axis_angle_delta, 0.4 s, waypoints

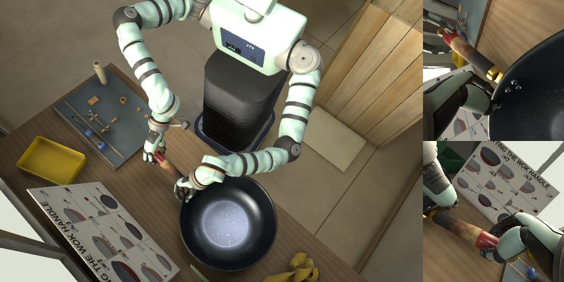R 645 -10 138, 1 18 -98, 100 -10 -1, 27, tips 13 20 104, 18 59 105, 3 60 105. L 701 139 82, 46 28 -84, -11 96 26, 0, tips 12 -34 103, 18 -43 105, 3 -43 103. Base. Camera 905 305 1070, -39 -20 -90, -55 83 6

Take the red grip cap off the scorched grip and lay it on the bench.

right position: 0.0 -0.2 0.0; gripper: 1.2; thumb: 0.1 1.4 -0.3; index: 0.0 -0.9 -0.2; middle: 0.0 -0.6 -0.2
left position: 0.0 0.0 0.1; rotation: -0.29 -0.95 -0.15 0.1; gripper: 0.0; thumb: 0.6 -4.1 -3.1; index: -0.3 2.6 -1.7; middle: 0.2 2.0 -1.5
base: 0.0 0.0 0.0
